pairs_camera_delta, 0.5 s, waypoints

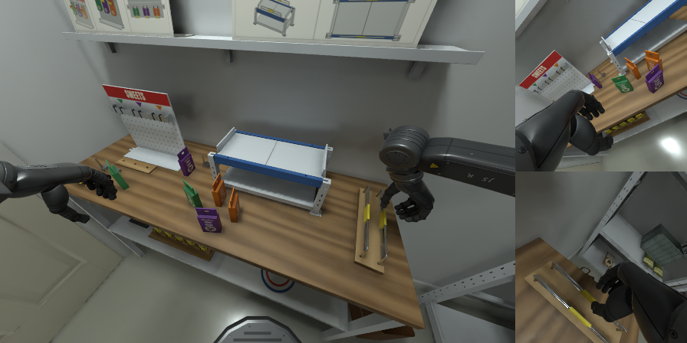R 389 101 496, -10 69 71, 96 25 -11, 24, tips 15 27 124, 21 66 125, 4 66 125, -12 67 122, -28 69 109. L -350 74 374, 0 73 69, -26 66 -70, 46, tips 15 -17 124, 21 -77 125, 4 -77 125, -12 -78 122, -27 -80 109. Base. Head 0 37. Camera 521, 0 -73 -68

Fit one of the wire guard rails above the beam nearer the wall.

R: position x=+1 y=+20 z=+20 grip=-1 thumb thumb_x=+0 thumb_y=+0 thumb_z=+0 index index_x=+0 index_y=+1 index_z=+0 middle middle_x=+0 middle_y=+1 middle_z=+0 ring ring_x=+0 ring_y=+0 ring_z=+0 little little_x=+0 little_y=+0 little_z=+0 | L: position x=+0 y=+0 z=+0 grip=+1 thumb thumb_x=+0 thumb_y=+0 thumb_z=+0 middle middle_x=+0 middle_y=+0 middle_z=+0 ring ring_x=+0 ring_y=+0 ring_z=+0 little little_x=+0 little_y=+0 little_z=+0 | base forward=+0 left=-1 turn_left=+0.0 | head pan=+0.0 tilt=-0.1
